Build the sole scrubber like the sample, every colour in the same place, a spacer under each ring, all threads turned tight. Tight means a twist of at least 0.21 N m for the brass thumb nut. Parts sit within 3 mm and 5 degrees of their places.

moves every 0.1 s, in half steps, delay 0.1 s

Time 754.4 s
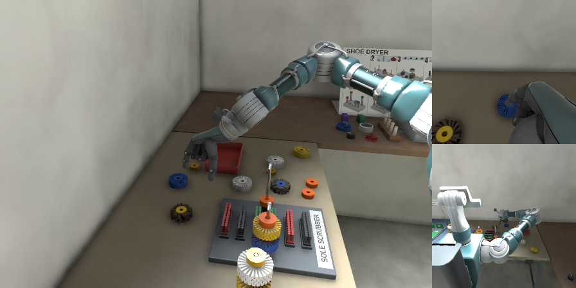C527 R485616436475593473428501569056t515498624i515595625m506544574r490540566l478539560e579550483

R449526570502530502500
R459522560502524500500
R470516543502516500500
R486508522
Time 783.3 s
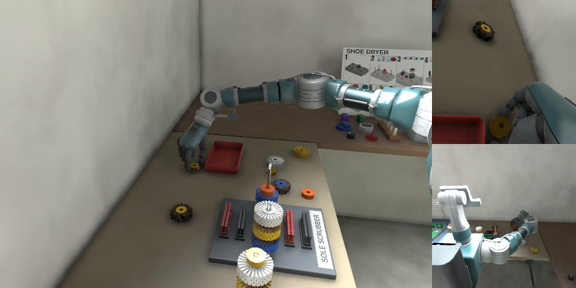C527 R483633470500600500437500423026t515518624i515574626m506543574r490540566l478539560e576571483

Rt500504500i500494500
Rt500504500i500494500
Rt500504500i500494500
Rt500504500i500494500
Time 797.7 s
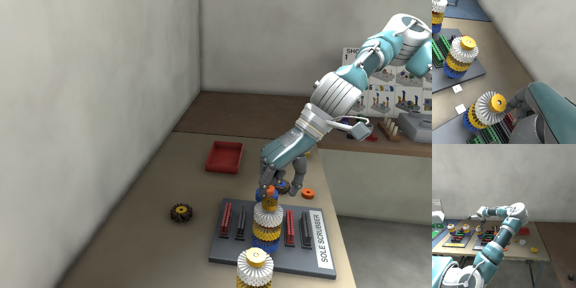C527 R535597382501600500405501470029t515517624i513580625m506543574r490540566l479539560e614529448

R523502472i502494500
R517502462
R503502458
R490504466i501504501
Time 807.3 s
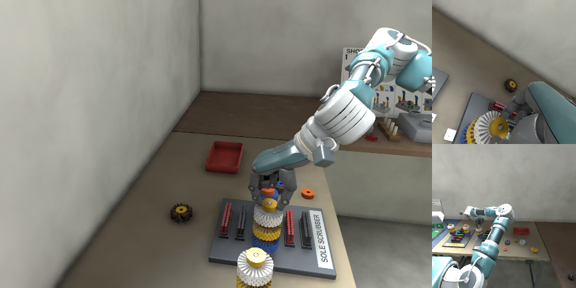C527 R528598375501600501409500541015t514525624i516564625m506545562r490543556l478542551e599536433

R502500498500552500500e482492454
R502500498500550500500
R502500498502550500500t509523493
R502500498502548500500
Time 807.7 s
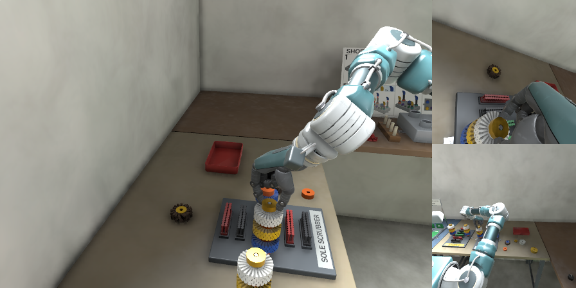C527 R528598375500600500434500575013t509526623i516564625m506545562r490543556l478542551e594534422

R503500496500530500500t513523493
R503500496500512500500
hold
Rt515522493
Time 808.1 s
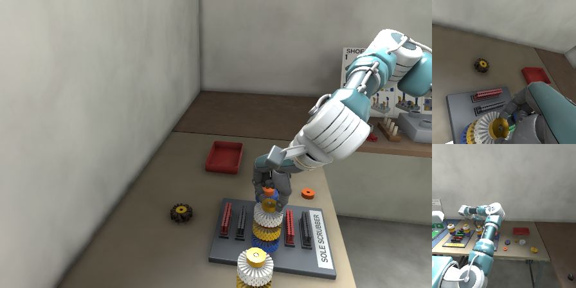C527 R527598375500600501444500583013t508526623i517564625m506545562r490543556l478542551e593535419

Rt512517496i501485495
Rt504506499i500495499
R502500498500504500500t500499500i500501500e501494494
R502498498t500499500i500501500
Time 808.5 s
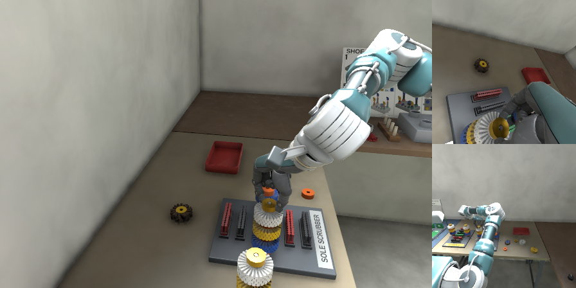C527 R527598375500600501444500583014t508526623i517565625m506545562r490543556l478542551e593535418

R504496501t500498500i500501500
R513484519498500500500t500498500i500501500
R523468543497498504500t501495500i500505500m500499502r500499501l500499501
R533454567497498506500t504490501i499512500m500498506r500499502l500500503
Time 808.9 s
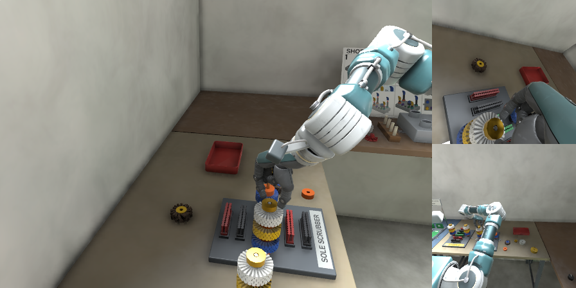C527 R529595378500600500445500583018t508523623i517567625m506545562r490543556l478542551e594533420

R540452582495500507500t505486501i499516500m500498507r500498506l500499504e556474585
R544464593495500507500t505484501i499518500m500499507r500499504l501497504e567482593
R548482598495498507500t503484500i499517500m500500506r500499506l501498505e570496596
R547502600497498506500r500499505
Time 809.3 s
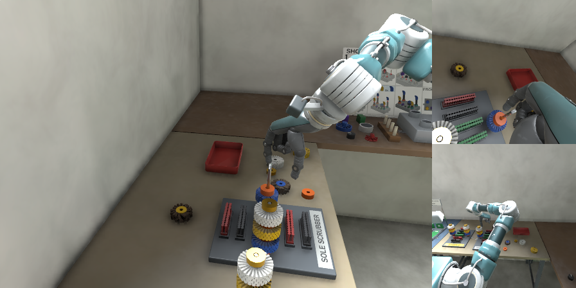C527 R538586398494600496444500583048t514504625i515590626m506543572r490541562l478539557e610529443

R547516600497500506500r500499503
R548528598495500507500t501498500r500500502l500500501
R548534596495500507500e585540582
R548538596495500507500e589544573
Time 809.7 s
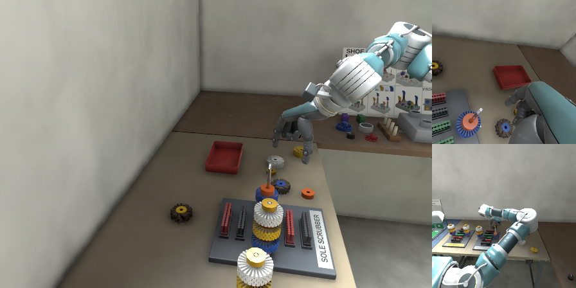C527 R547590417489599492444500583056t515498624i515595626m506543574r490540565l478539559e622534458

R546538594497500508500e592552567
R546538596497500508500e597558560
R546538596497500508500
R546538596495500507500
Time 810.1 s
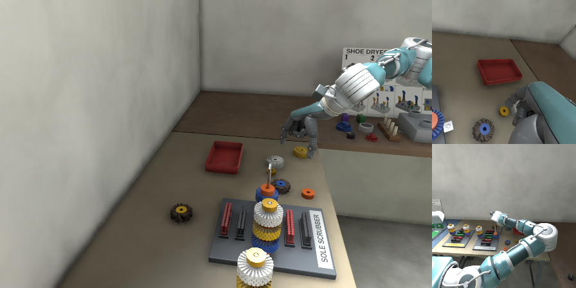C527 R556598438484598489443500583056t515498624i515595626m506543574r490540566l478539559e641545472

R548538596495498505500
R548538596495498507500
R546538596497500508500
R546538596497500508500
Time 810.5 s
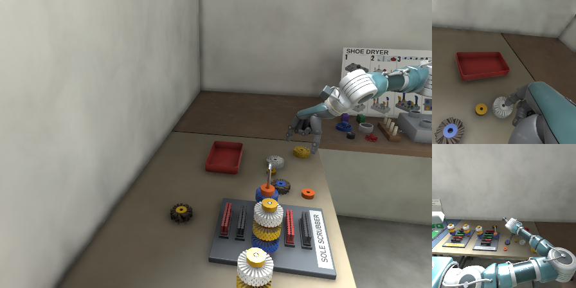C527 R565606458479597485443501582056t515498624i515595626m506543574r490540566l478539559e664561479

R546538596497500508500
R548538596495500507500
R546538596495500507500e572558482
R546538596495500507500
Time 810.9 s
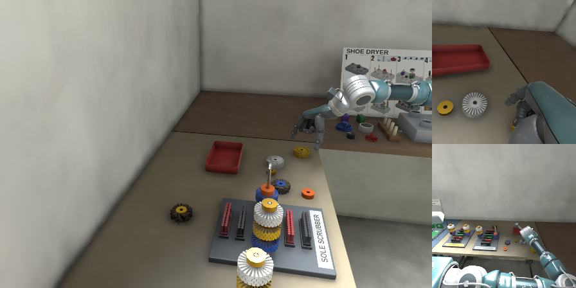C527 R575613479475595481442501582056t515498624i515595626m506543574r490540566l478539559e683574478

R543536591497500508500
R538530574499500506500
R527520554499500504500
R513510529
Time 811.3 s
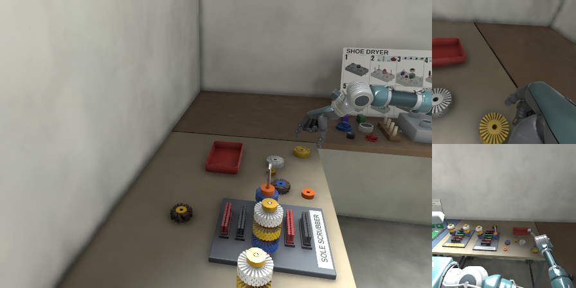C527 R583620497470593479442500581056t515498624i515595626m506543574r490540566l478539559e694582475

hold
hold
hold
hold
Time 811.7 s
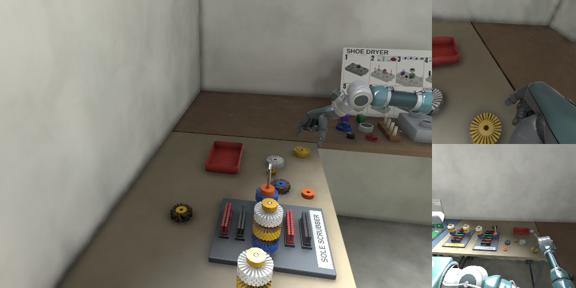C527 R584621500470593479442500582056t515498624i515595626m506543574r490540566l478539559e695583474

R489514492500500502500t500503500i500498500e491502503
R478528488t500505500i500496500
R478538488t500505500i500496500
R483538491t500505500i500496500e486476508
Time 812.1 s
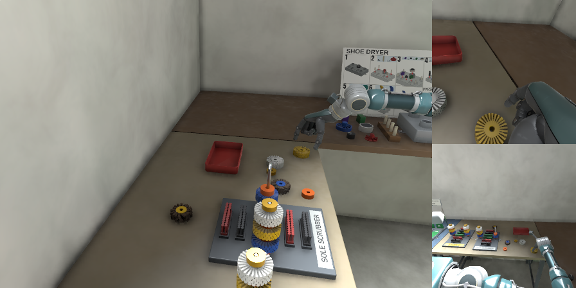C527 R580626498470593478442500581050t515503624i515591626m506543574r490540566l478539559e692582475

R491536494t500505500i500496500e489478506
R497528495t500505500i500496500e491484504
R500520498t500504500i500496500e500488502
R500510498t500504500i500496500
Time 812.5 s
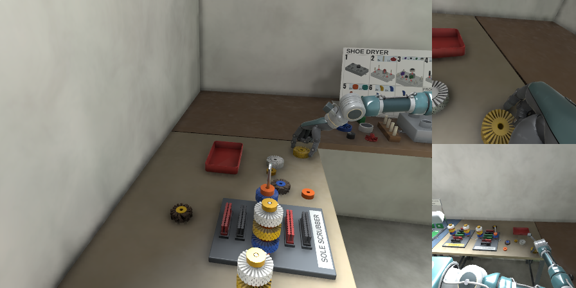C527 R579632497470593478442500581042t515508624i515586626m506543574r490540566l478539559e691578476

R500504498t500504500i500496500
Rt500504500i500496500
Rt500504500i500496500
Ri500495500
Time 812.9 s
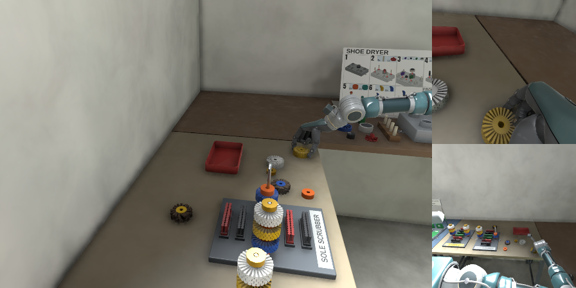C527 R579632497469593478442500581035t515512625i515581626m506543574r490540566l478539559e691577476

Rt500499500i500499500
Rt500504500i500495500r500500499
R499498494500498500500t500510499i501490499m500500497r500500497l501500498
R488486477500490500500t500513499i501488499
R473470459500482500500t501513499m500500497r500500497l501501497
R460454438500474500500t501515498i501486498m500500497r500500497
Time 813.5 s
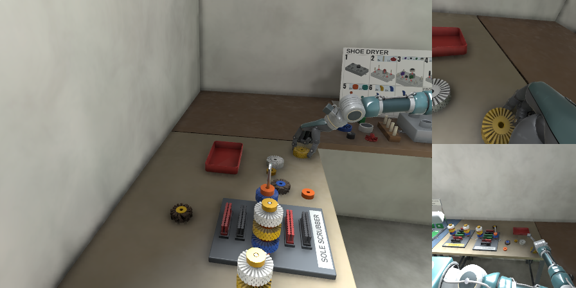C527 R578631496470593477440500580033t515513624i515580626m506543571r490540564l479539558e690577476

R453446424500468500500t501514498m500500497r500500497l500500498
R448444418500464500500m500500497r500500497l500500498
R446444415500462502500m500500497r500500497l500500498
R446446415500462502500
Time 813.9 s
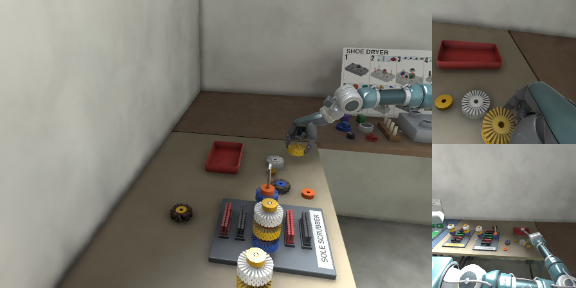C527 R569621481476593471424500565033t515514624i515579625m506543568r490540560l479540555e683573478

R446448415500464500500m500500497r500501498l500501498
R446450415500464500500
R446450413500464500500
R447452411500464502500m500501499r499501499l500501499e430460496
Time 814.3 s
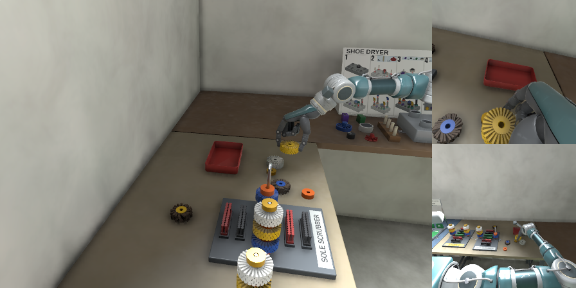C527 R557610463484593466409500542033t515514624i515579625m506544564r490541558l478541552e670566480

R445454411500464502500e424454491
R444452413500464502500
R446454413500464500500m500501499r500501499l500500499
R446454413500466500500
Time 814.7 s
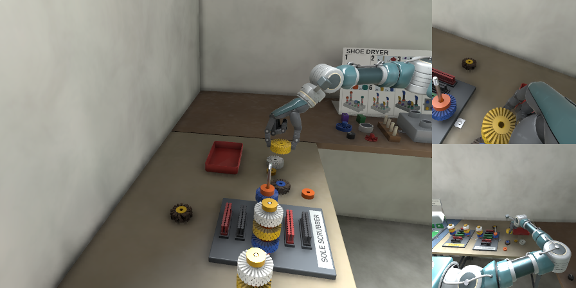C527 R544598442495593463401500513033t515514624i515579625m506544563r490542557l478542551e650555477

R448456416500468500500
R458464427500474500500e434472472
R471474446500484502500e455478478
R485484471500494502500
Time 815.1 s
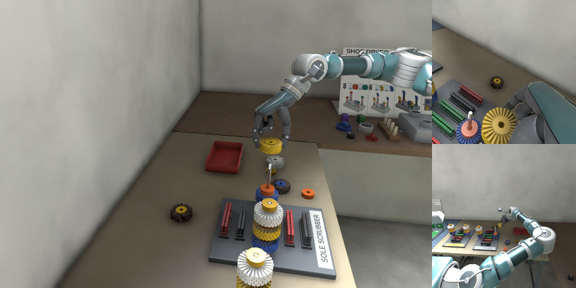C527 R534590426504593463400501492033t515514624i515579625m506545562r490543556l478542551e635549471

hold
hold
hold
R504502476
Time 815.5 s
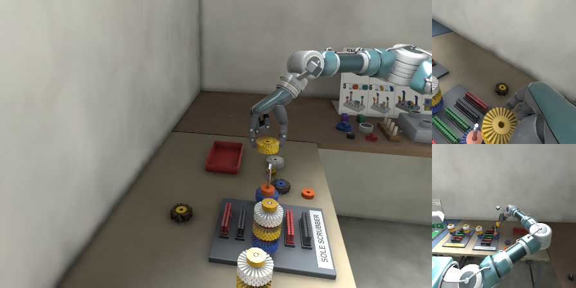C527 R533589424504593463400500490033t515514624i515579625m506545562r490543556l478542551e634549471

R508504457
R506506452
R507508463
R504512476
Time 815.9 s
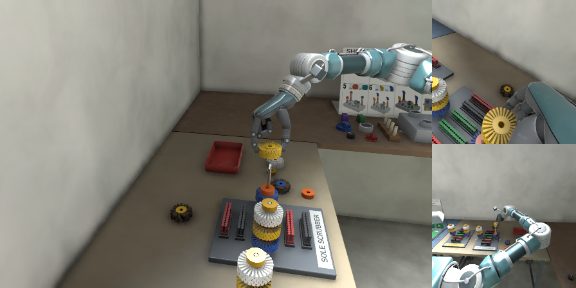C527 R534590418503593463400500490033t515514624i515579625m506545562r490543556l478542551e633548470

R504514487
R503514492
R503514496
R500516498
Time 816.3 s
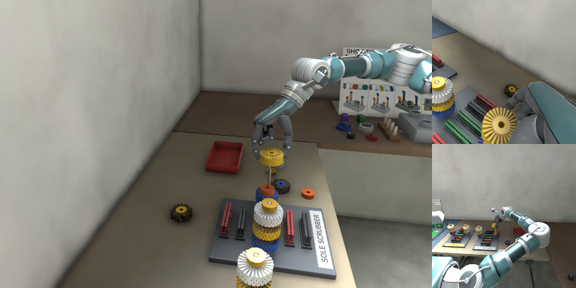C527 R534592414503593463400500490033t515514624i515579625m506545562r490543556l478542551e633549470

R502520498
R502528498
R502536498502500500500e498502500
R500550498
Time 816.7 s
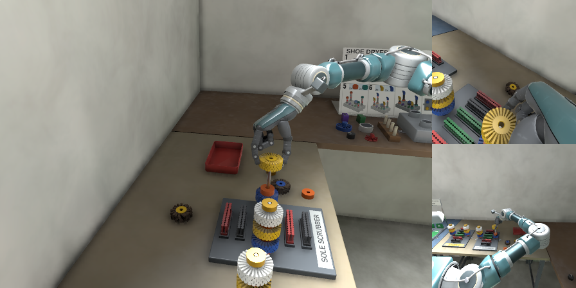C527 R534596414503593462400500490033t515514624i515579625m506545562r490543556l478542551e632550470

R500558498
R502554498
R502538498500500500500
R502524498
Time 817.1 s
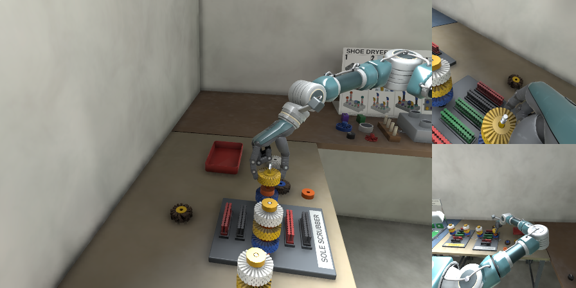C527 R534608415504593463400500490034t515514624i515579625m506545562r490543556l478542551e631553470

R502516498
R502512498
R502510498
R500506498
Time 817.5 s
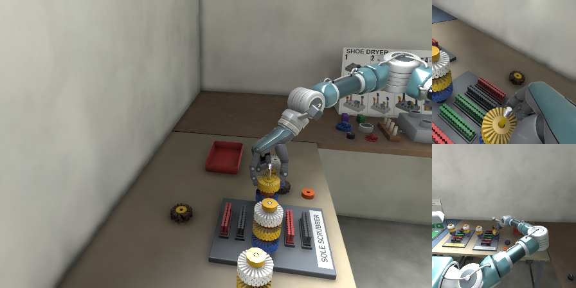C527 R534611415504593463400500490034t515514624i515579625m506545562r490543556l478542551e631554470

hold
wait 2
Rt501507499i501493499
R502500498500502498500t499500500i500499500
R502498498t500499500i500501500
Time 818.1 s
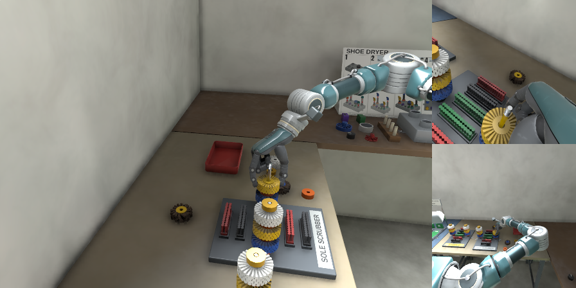C527 R534612415504593463400500490034t515513624i515580625m506545562r490543556l478542551e631554470

R502494498t500499500i500502500
R501474508t500498500i500502500
R503452519500498502500t500497500i500502500
R518438538t500495500i500505500m500499504r500500503l500499503e532486512
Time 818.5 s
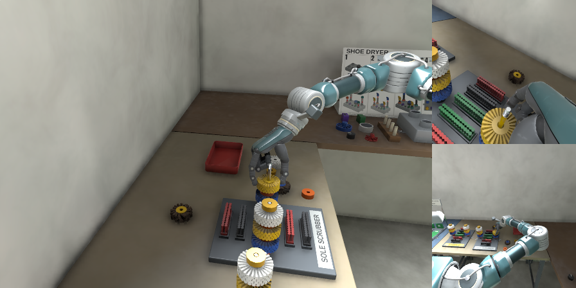C527 R534610415504593463400501491037t515511624i515582625m506545562r490543556l478542551e631554470

R538444551m500498507r500499504
R559482555t500498500m500498507r500498507l501498506
R576526550m500500506l501499504
R582556543m500500505r500500503l500500503
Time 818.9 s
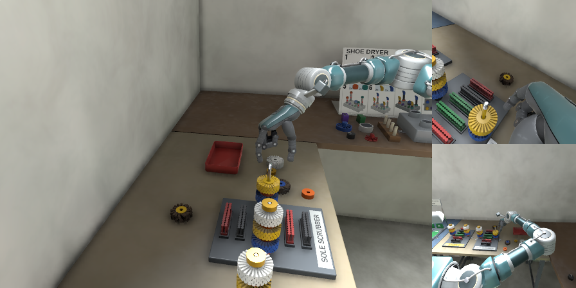C527 R541600425503593463400500491043t515507624i515587625m506543569r490541560l478540554e642554474

R581568537r500500502l500500502
R577572534m500500502r500500502
R573568533
R562556527r500500501l501500501
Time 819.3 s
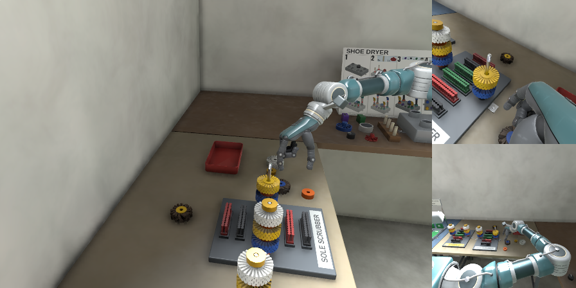C527 R558613434503593463400500490043t515507624i515587625m506543574r490541565l478540558e659563479

R547542519
R525524509
hold
hold
